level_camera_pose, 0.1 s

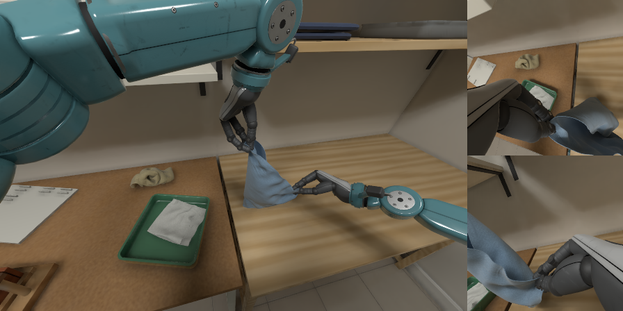R 194 382 312, -87 48 -2, -5 -4 100, 0, tips 15 46 124, 22 51 126, 3 46 124. L 34 203 299, 34 92 -18, 79 -39 -47, 0, tips 14 -44 124, 22 -51 126, 4 -45 124. Base. Head -12 38. Camera 552, 0 62 79, 100 0 0
R549595328413548498495496600000t500500500i500500500m500500500 L509551325534592482579461453000t500500500i500500500m500500500 B500500500 E500500

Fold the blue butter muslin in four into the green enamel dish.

R554593328417555493488495599000t505529486i496477489m502493495 L510552323541590483581456462000t505472486i497522489m501507496 E499500
